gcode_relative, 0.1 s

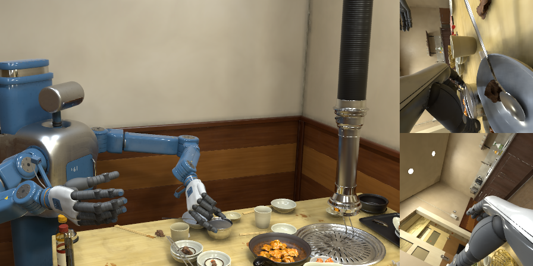R 795 -555 1119, 74 64 18, 65 -76 -1, 136, tips 21 -16 175, 30 148 177, 6 149 178, -18 150 173, -40 147 146. L 861 12 777, 80 12 -58, -15 99 -1, 69, tips 20 -6 176, 21 -128 178, 9 -64 89, -15 -61 79, -31 -59 72. Camera 1516 -1499 1568, -42 87 -25, 90 44 1

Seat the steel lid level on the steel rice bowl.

T2 G91 G1 X0.0 Y0.0 Z0.0 A0.0 B0.0 C0.0 S52.3
